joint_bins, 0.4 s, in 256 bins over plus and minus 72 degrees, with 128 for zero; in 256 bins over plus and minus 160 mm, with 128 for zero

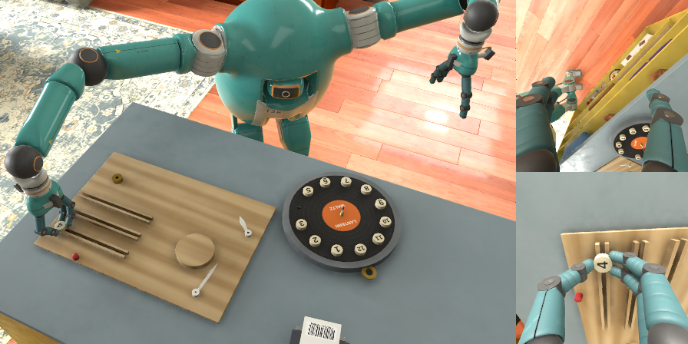R joints 103 104 -92 60 -68 81 14, 441 -680 33, 0 0 -100, -80 60 0, 19, tips 0 -19 145, 12 18 146, -12 17 147. L joints 137 112 -84 119 -65 105 38, 370 382 186, 0 0 -100, 100 -2 0, 126, tips 0 75 145, 12 -74 147, -12 -74 146. Torso joints 373. Base. Camera 1195 -354 986, -64 16 -75, 24 97 0

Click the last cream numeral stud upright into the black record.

129 128 129 128 127 130 128 6 128 130 128 128 127 128 128 127 128 128 128 128 128 128 128 128 255 128 128 128 128 128 128 128 128 128 128 128 128 128
